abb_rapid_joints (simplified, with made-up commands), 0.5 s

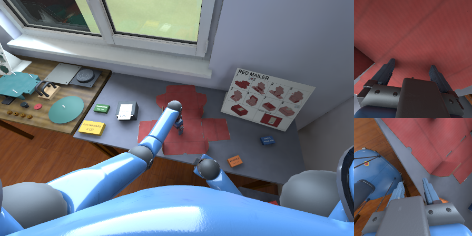R joints -34 -32 129 -11 -81 -23, 282 -129 84, 33 0 -95, 80 -54 28, 50. L joints -26 26 57 0 -84 -24, 531 -8 15, -1 0 -100, -77 -64 0, 93. Torso joints 717. Base. Head -2 59. Camera 97 -3 867, 51 -2 -86, -4 -100 0
T_ROB_R: MoveAbsJ [-34.1,-32.4,129.0,-10.9,-81.0,-23.2], v10, fine, tool0;
T_ROB_R: g_MoveTo 50.2;
T_ROB_L: MoveAbsJ [-26.3,26.3,57.0,0.0,-83.7,-23.8], v10, fine, tool0;
T_ROB_L: g_MoveTo 93.3;
Set_torso [717.0];
Set_base [0.0,0.0,0.0];
Set_head [-2.3,59.3];

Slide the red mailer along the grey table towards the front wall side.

T_ROB_R: MoveAbsJ [-49.4,-35.2,120.5,-21.2,-69.6,-23.6], v150, fine, tool0;
T_ROB_L: MoveAbsJ [-27.7,21.7,62.1,0.0,-84.1,-22.3], v50, fine, tool0;
T_ROB_L: g_MoveTo 93.7;
Set_torso [716.2];
Set_base [0.5,0.1,0.0];
